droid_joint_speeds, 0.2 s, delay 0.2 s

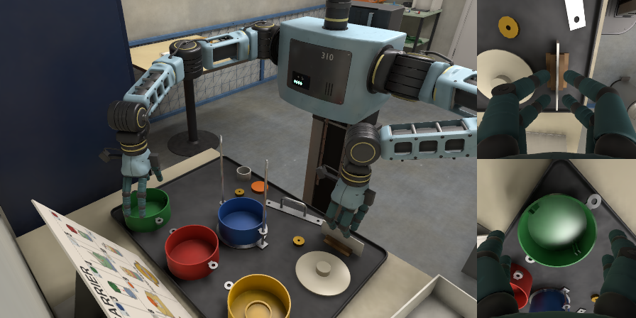R joints 88 17 -97 51 -86 82 -7, 607 -142 85, -1 1 -100, -76 -66 0, 112, tips 19 -72 129, 19 72 128, -19 71 128, -19 -72 128. L joints 108 80 -124 139 -101 77 -121, 320 264 72, 0 0 -100, -100 0 0, 15, tips 19 16 131, 19 -16 131, -19 -16 131, -19 16 131. Torso joints 673. Base. Camera 891 513 629, -57 -61 -55, -73 69 0

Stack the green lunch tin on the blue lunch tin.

[-0.01, -0.02, 0.00, -0.04, 0.00, 0.00, -0.02, 0.00, 0.000, 0.000, 0.000, 0.000, 0.000, 0.000, 0.000, 0.000, 0.000, 0.000, 0.000, 0.000, 0.00, -0.01, 0.00, -0.01, 0.00, 0.00, 0.00, 0.86, 0.000, 0.000, 0.000, 0.000, 0.000, 0.000, 0.000, 0.000, 0.000, 0.000, 0.000, 0.000, 0.000, 0.000, 0.000, 0.00]
